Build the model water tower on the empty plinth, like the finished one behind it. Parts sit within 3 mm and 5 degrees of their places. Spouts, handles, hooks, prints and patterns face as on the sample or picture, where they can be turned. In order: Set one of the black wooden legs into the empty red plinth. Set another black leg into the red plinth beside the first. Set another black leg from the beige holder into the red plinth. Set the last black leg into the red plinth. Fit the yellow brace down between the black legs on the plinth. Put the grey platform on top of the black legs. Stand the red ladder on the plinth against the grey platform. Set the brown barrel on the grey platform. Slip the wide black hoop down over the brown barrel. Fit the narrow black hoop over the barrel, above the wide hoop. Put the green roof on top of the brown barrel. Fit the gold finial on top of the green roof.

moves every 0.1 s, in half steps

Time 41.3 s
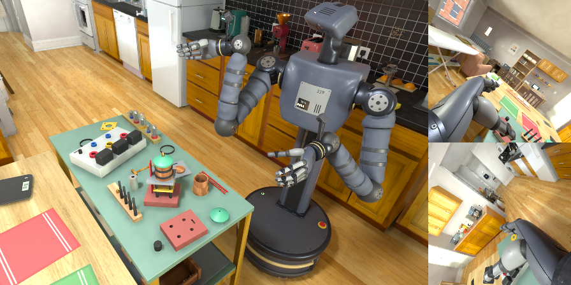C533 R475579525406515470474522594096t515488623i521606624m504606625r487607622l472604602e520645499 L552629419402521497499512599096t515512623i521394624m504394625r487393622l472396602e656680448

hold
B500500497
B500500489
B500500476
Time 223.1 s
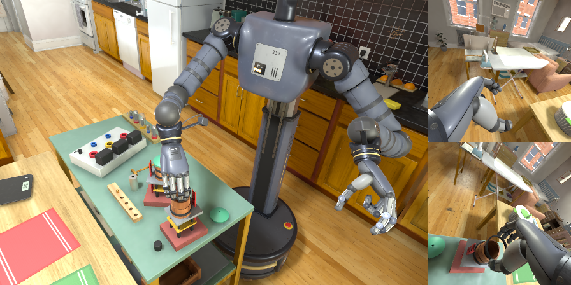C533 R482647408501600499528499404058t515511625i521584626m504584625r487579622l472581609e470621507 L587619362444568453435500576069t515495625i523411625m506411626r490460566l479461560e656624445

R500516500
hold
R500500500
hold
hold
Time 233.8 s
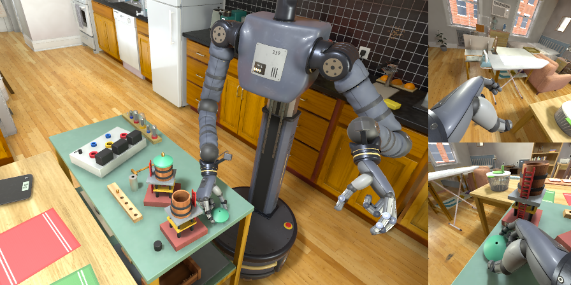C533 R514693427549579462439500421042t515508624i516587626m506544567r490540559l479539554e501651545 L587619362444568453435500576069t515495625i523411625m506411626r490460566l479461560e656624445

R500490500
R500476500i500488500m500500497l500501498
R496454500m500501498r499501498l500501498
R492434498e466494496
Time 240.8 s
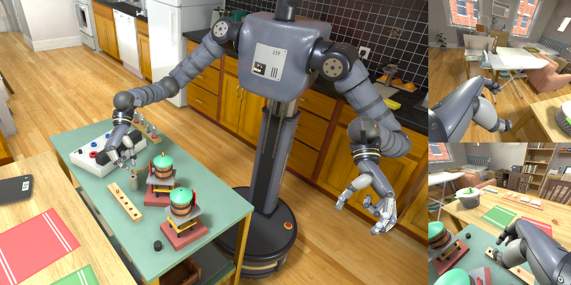C533 R435652439545584468441501419006t516531623i516561624m506543573r490540565l479539559e458628546 L587619362444568453435500576069t515495625i523411625m506411626r490460566l479461560e656624445

R419570555504504504500t499493502i498509502m500500502
R421572553504502504500
R425574550502502504500
R433574542502502506500
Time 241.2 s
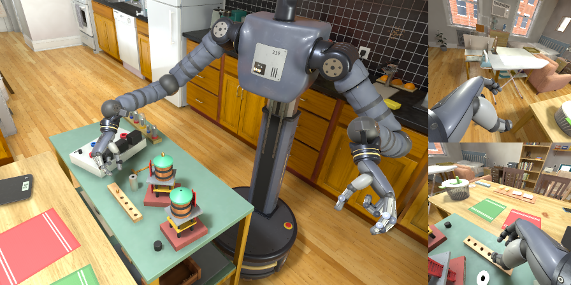C533 R418668449542585469439500420014t515527624i515567625m506543574r490540566l479539560e457627550 L587619362444568453435500576069t515495625i523411625m506411626r490460566l479461560e656624445

R458574528502502504500
R483568511
R500550498
R506530494
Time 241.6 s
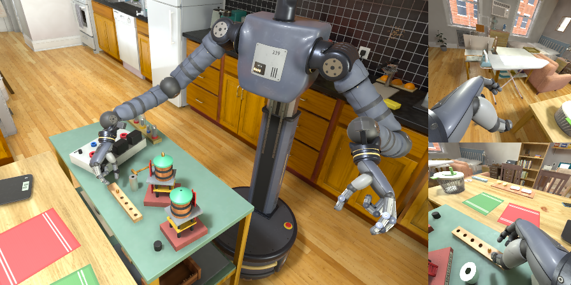C533 R415680451541586469439500421014t515527624i515567625m506543574r490540566l479539560e459629547 L587619362444568453435500576069t515495625i523411625m506411626r490460566l479461560e656624445

R504512496
R502506498
hold
hold
R500498500
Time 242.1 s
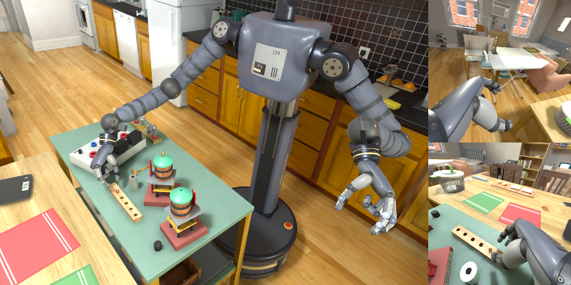C533 R415681451540586469439500421014t515527624i515567625m506543574r490540566l479539560e460629546 L587619362444568453435500576069t515495625i523411625m506411626r490460566l479461560e656624445

hold
R500500500
R504508498
R508516494
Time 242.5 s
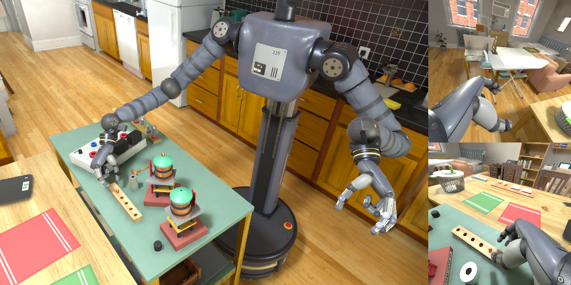C533 R415682451540586469439500421014t515527624i515567625m506543574r490540566l479539560e460630546 L587619362444568453435500576069t515495625i523411625m506411626r490460566l479461560e656624445

R513526491502502502500
R515532489
R515530489
R510522493
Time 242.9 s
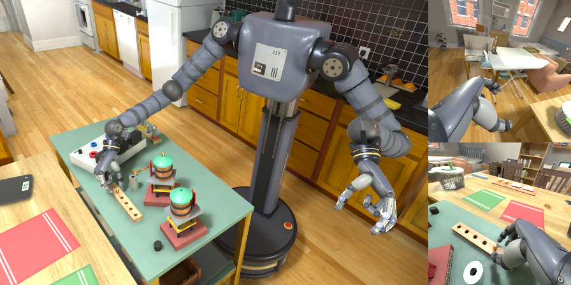C533 R418688449539587469438500421014t515527624i515567625m506543574r490540566l479539560e462631544 L587619362444568453435500576069t515495625i523411625m506411626r490460566l479461560e656624445

hold
hold
hold
Rt500506500i500496500
hold
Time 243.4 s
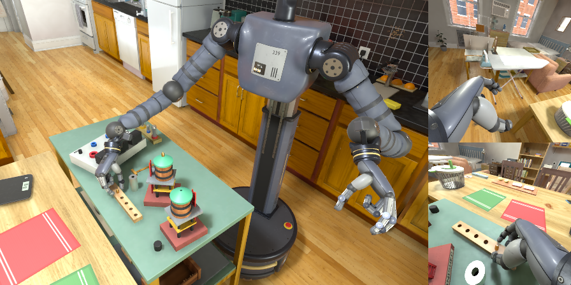C533 R419689448539587469438500421012t515528624i515566625m506543574r490540566l479539560e463632543 L587619362444568453435500576069t515495625i523411625m506411626r490460566l479461560e656624445

Ri500496500
Rt500504500i500496500
Rt500504500i501496500
Rt500504500i501495500
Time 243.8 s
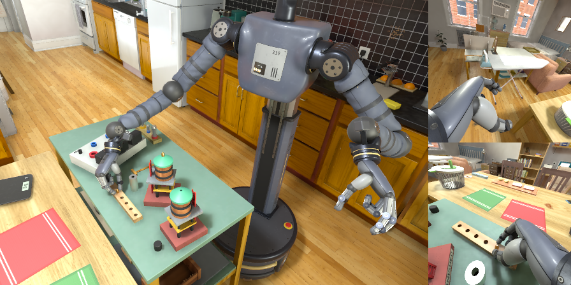C533 R419689448539587469438500421003t515534624i515561625m506543574r490540566l479539560e463632543 L587619362444568453435500576069t515495625i523411625m506411626r490460566l479461560e656624445

Rt500504500i501495500
Rt500504500i500495500
Rt500503499i500498499
Rt501507497i501494497m500500498r500500498l500500498
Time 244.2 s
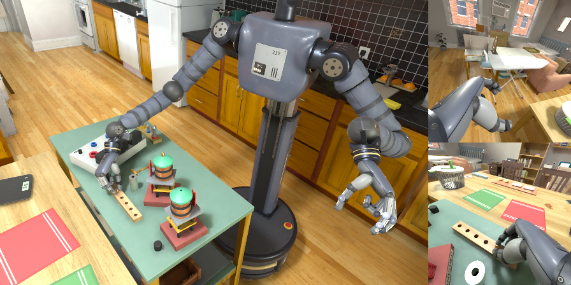C533 R419689448539587469438500421000t515536625i516558626m506543574r490540566l479539560e463632543 L587619362444568453435500576069t515495625i523411625m506411626r490460566l479461560e656624445

Rt501511496i502490496m500500497r500500497
Rm500500497r500500497l501500497
Rm500500497r500500497
Rm500500497r500500497l501501498
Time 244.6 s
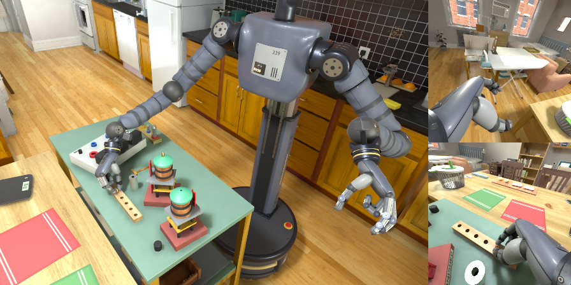C533 R419689448539587469438500421000t515537624i516558625m506544571r490540563l479539557e463632543 L587619362444568453435500576069t515495625i523411625m506411626r490460566l479461560e656624445

Rm500500497r500500497l500500498
Rm500500497r500500497l500500498
hold
R500496500m500500497r500501497l500501498
R500486500
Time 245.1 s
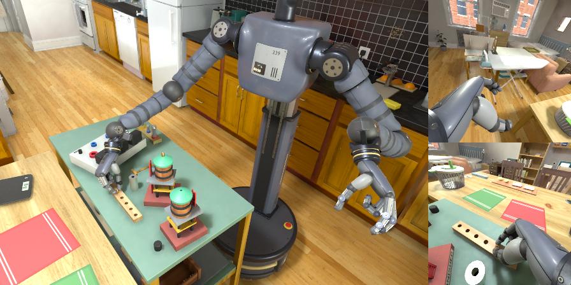C533 R419689448539587469438500421000t515537624i516558625m507544566r490540559l479540554e462632543 L587619362444568453435500576069t515495625i523411625m506411626r490460566l479461560e656624445

R504470498m500500497l500501498
R510452495e487490521
R525438485500498500500m500501498r499501499
R544428471l500501499
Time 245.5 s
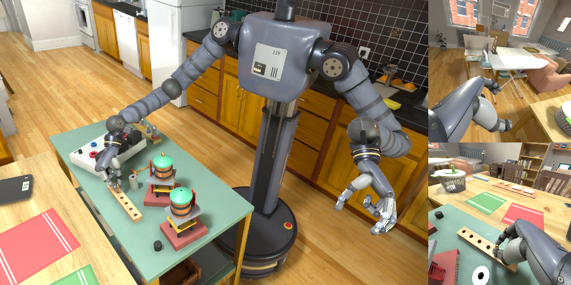C533 R421679447539587469439500421000t515537624i516558625m507544563r490541557l478541552e460630547 L587619362444568453435500576069t515495625i523411625m506411626r490460566l479461560e656624445

R561424460500498500500
R571420452500498500500r500502499
R575420448500496500500
R577422449
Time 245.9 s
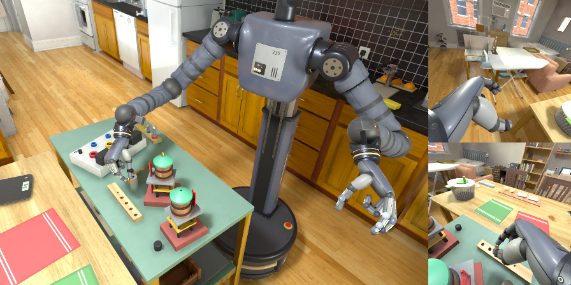C533 R436663437539587470440500420000t515537624i516558625m507545563r490543556l478542551e460630546 L587619362444568453435500576069t515495625i523411625m506411626r490460566l479461560e656624445

R579424449500498498500
R581428445500496498500
R583432445
R586434443500496500500
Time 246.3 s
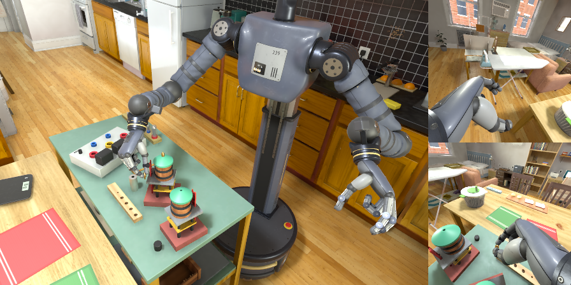C533 R453648426540587471441500419000t515537624i516558625m507545563r490543556l478542551e462630536 L587619362444568453435500576069t515495625i523411625m506411626r490460566l479461560e656624445

R588438441
R590444441500496500500
R583452445
R573462452500498500500
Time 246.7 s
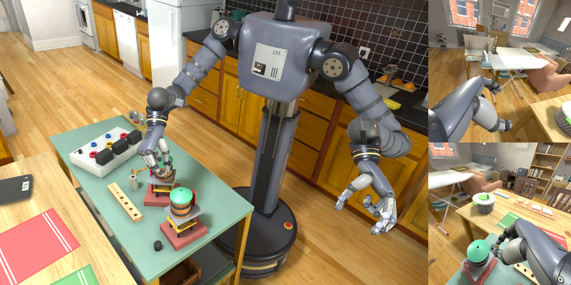C533 R472635414541587472443500418000t515537624i516558625m507545563r490543556l478542551e466628522 L587619362444568453435500576069t515495625i523411625m506411626r490460566l479461560e656624445

R556486463500498500500
R540512474
R523528485
R510530495
